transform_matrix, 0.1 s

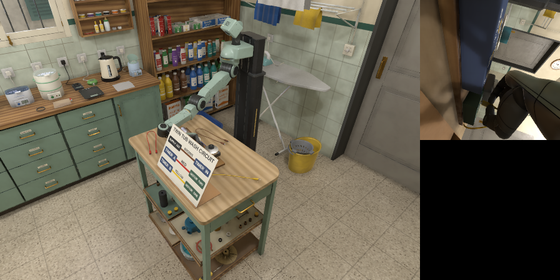R 596 510 74, -8 93 -36, -99 -5 9, 0, tips 22 43 129, 25 66 132, 8 54 76, -14 52 67. Base. Camera 1125 1675 1077, -38 -72 -58, -88 47 -1
matrix: -0.068 -0.995 -0.080 0.596 -0.363 -0.050 0.930 0.510 -0.929 0.092 -0.358 0.074; gripper: 0.000; thumb: 0.022 0.043 0.129; index: 0.025 0.066 0.132; middle: 0.008 0.054 0.076; ring: -0.014 0.052 0.067
base: 0.000 0.000 0.000

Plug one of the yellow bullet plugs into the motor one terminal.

matrix: -0.060 -0.995 -0.079 0.596 -0.365 -0.051 0.930 0.511 -0.929 0.085 -0.360 0.058; gripper: 0.001; thumb: 0.025 0.066 0.114; index: 0.030 0.043 0.115
